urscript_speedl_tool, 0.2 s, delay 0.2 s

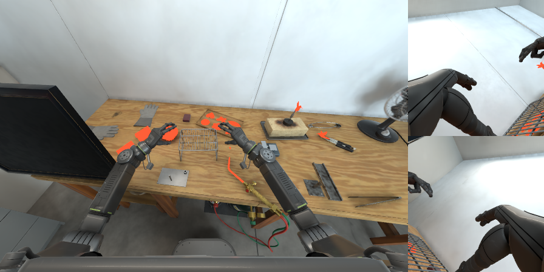R 94 479 431, -63 47 62, -33 -88 33, 81, tips 13 -11 103, 20 89 104, 5 89 105, -9 33 56, -18 33 50. L -154 479 428, 62 47 63, -33 88 -34, 81, tips 13 10 103, 20 -89 104, 5 -89 106, -8 -33 55, -18 -33 51. Base. Head 0 49. Camera 1458, 0 75 66, 100 0 0

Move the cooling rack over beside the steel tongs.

speedl(in_tool([0.001, -0.078, 0.042, 0.00, 0.00, 0.00]), a=5) # right
rq_move(0) # right
set_thumb([0.000, 0.000, 0.000]) # right
set_index([0.000, 0.000, 0.000]) # right
set_middle([0.000, 0.000, 0.000]) # right
set_ring([0.000, 0.000, 0.000]) # right
set_little([0.000, 0.000, 0.000]) # right
speedl(in_tool([0.000, 0.082, 0.043, 0.00, 0.00, 0.00]), a=5) # left
rq_move(0) # left
set_thumb([0.000, 0.000, 0.000]) # left
set_index([0.000, 0.000, 0.000]) # left
set_middle([0.000, 0.000, 0.000]) # left
set_ring([0.000, 0.000, 0.000]) # left
set_little([0.000, 0.000, 0.000]) # left
set_base([0.000, 0.000, 0.00])
set_head([0.00, 0.00])
